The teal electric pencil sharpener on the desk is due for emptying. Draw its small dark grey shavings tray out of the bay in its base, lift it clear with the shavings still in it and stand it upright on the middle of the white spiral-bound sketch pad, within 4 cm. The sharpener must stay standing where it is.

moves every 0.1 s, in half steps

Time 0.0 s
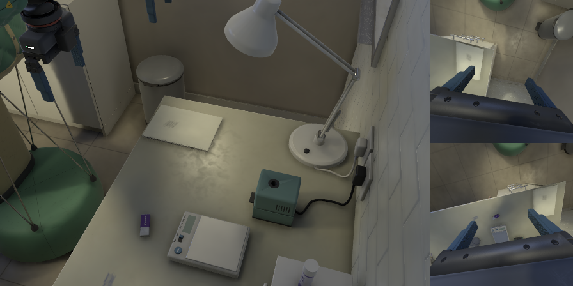C546 R422629416500600500526500596110e336592326 L458648523500600500526500596110e443613647

R499498501500500500465 L499498501
R514508501500500497500
R540524499497500494500
R564542495496500490500
R581556493496500484500
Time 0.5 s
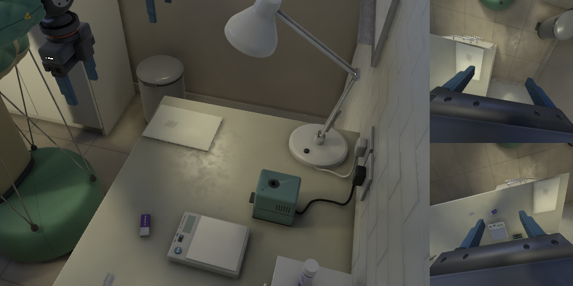C546 R433636415505600498526500596075e340595327 L458648523500600500526500596110e443613647

R585564492496500481500e543522512
R584564493495500480500
R582564495492500477500
R581566493492500477500
R584566493494500476500e543532514
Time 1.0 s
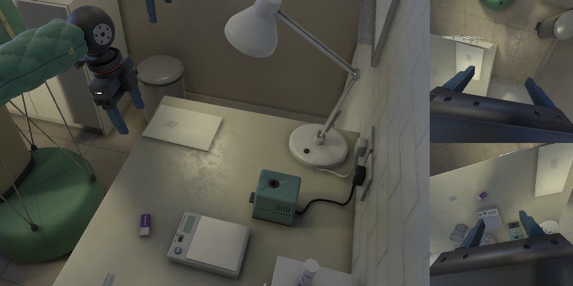C546 R457655413524597493526500596075e350601330 L458648523500600500526500596110e443613647

R584570493494500476500e546532517
R581568493494500476500e540534514
R581568493494500476500e542536516
R580570492494500476500
R581570493494500476500
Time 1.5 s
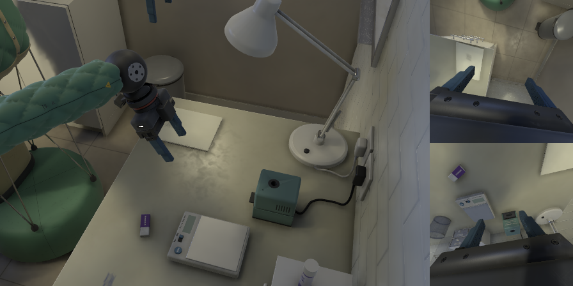C546 R479675411543589488527500596075e360610334 L458648523500600500526500596110e443613647

R580570492494500479500
R580570492494500481500e551546526
R577570492496500484500e551542529 Le505502493
R574568491498500489500e553544533
R566560488e550538533
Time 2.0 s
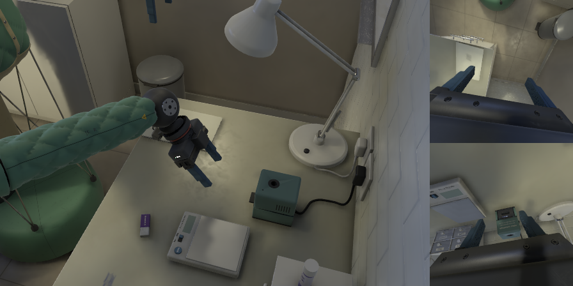C546 R499693409554583485527500596075e372621340 L458648523500600500526500596110e443612647

R557552491
R544536492
R529524493500500497500
R517512495
hold
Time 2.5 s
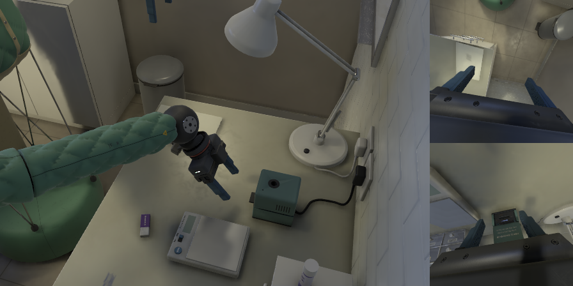C546 R510703407555582485527500596075e378626345 L458648523500600500526500596110e443612647

hold
R497498500
hold
hold
R497496500
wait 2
R499500499500500500476
R514516495
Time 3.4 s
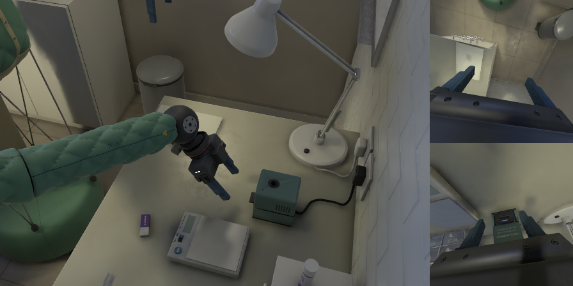C546 R510703407555582485527500596075e378627345 L458648523500600500526500596110e443612647

R533532491500500500474e533518527
R543536490
R544530492
R534520490
R524508494
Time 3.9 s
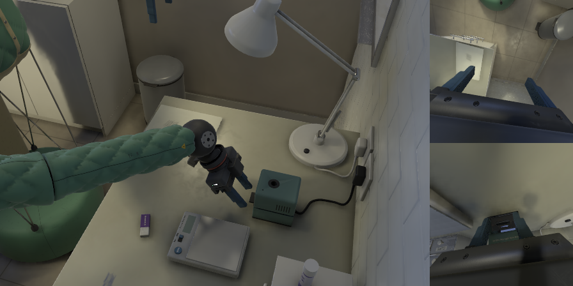C546 R521712404555582485527500596049e385631350 L458648523500600500526500596110e443612647

R510500496
R501498499
hold
R499498499500500500477
hold
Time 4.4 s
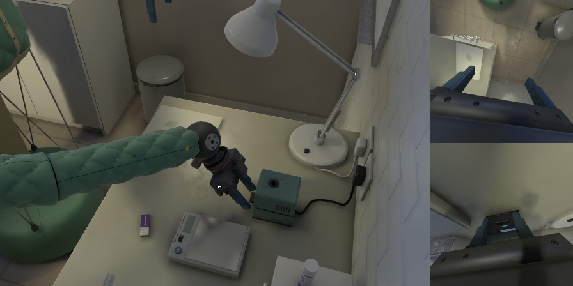C546 R522713404555582485527500596049e386631351 L458648523500600500526500596110e443612647

hold
hold
R497496500
hold
R497496500500500500493
R497496500500500500504
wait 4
R484496504
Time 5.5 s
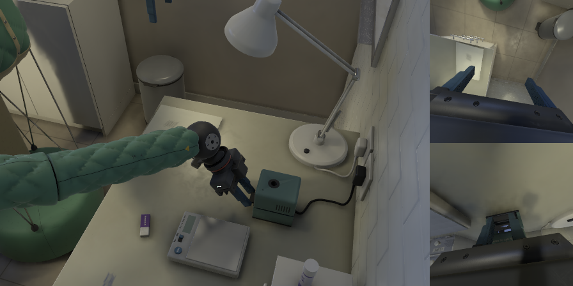C546 R522713404555582485527500596031e386631351 L458648523500600500526500596110e443612647

R470496509
R451496512e488500490
R439498516e479500484
R428496520e474504481
R423496523500500500500e470506479
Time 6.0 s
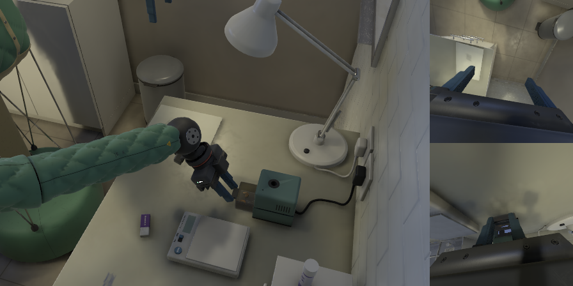C546 R509712407555582485527500596031e379630346 L458648523500600500526500596110e443612647

R431478526e477500484
R447462528e489490491
R469452526e503484500
R486456521e511482506
R497472511e512490508
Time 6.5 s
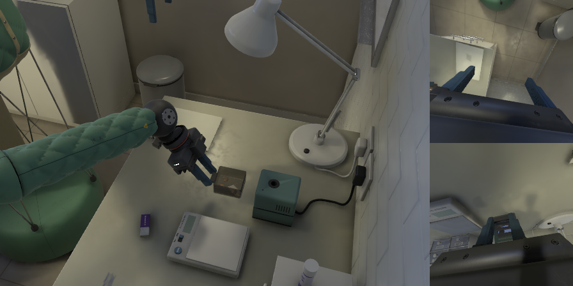C546 R497703414555582485527500596031e374626342 L458648523500600500526500596110e443612647

Re508506506
R497496500
R497496500
hold
hold
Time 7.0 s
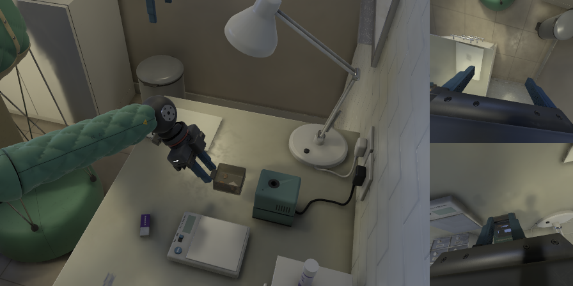C546 R497702414555582485527500596031e374626342 L458648523500600500526500596110e443612647

R485492525
R471490551
R458488572e525504518
R453488582e532502522
R449490589e536506527
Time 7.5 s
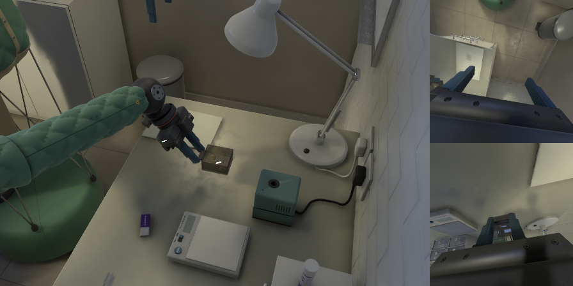C546 R488701431555582485527500596031e378626344 L458648523500600500526500596110e443612647

R449494589e538512530
R450492587e541508533
R449498589e543512534
R449496589
R449500589
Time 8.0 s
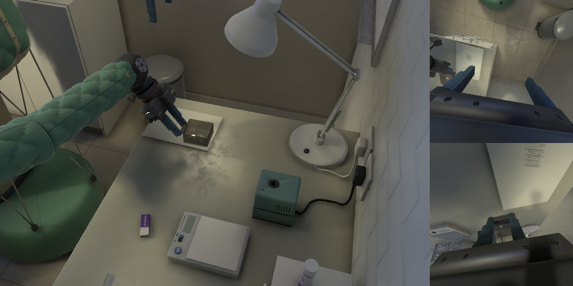C546 R474700455555582485527500596031e387628352 L458648523500600500526500596110e443612647

R450504587e548520546
R452510583e548520549
R458520572e542524545
R465528557e534534542
R475536537e520536528
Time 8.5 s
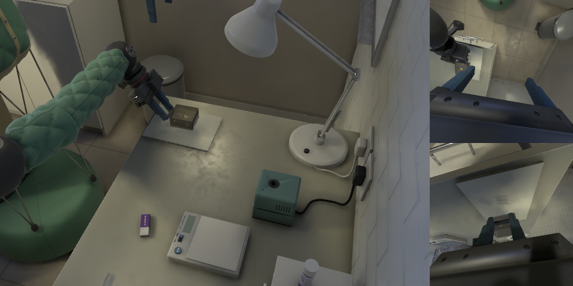C546 R463706475555582485527500596031e399634364 L458648524500600500526500596110e443612647

R485538519e511530517
R493532507
R497522503
R497512500
R497502500
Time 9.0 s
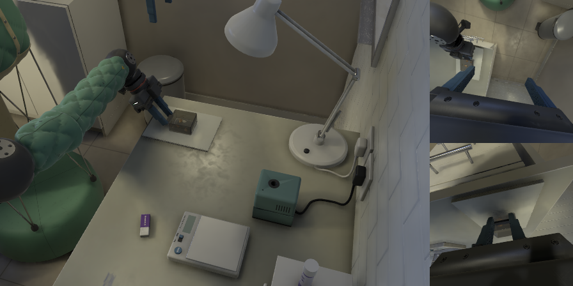C546 R462713477556582485527500596031e400639367 L458648523500600500526500596110e443612647

hold
hold
R499498499500500503529
hold
R499498499500500500500
hold
